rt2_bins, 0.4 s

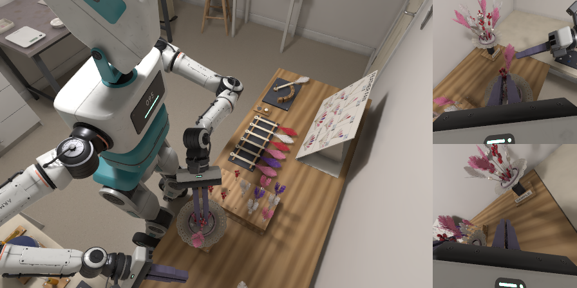R 376 -398 136, 84 20 -50, -30 -59 -75, 4. L 389 -242 210, 25 -63 -73, -91 -41 4, 11. Base. Camera 516 -488 1006, -18 55 -82, 96 29 -1

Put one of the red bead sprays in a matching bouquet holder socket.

0 128 128 128 128 128 128 241 127 129 121 128 128 128 239 128 128 128
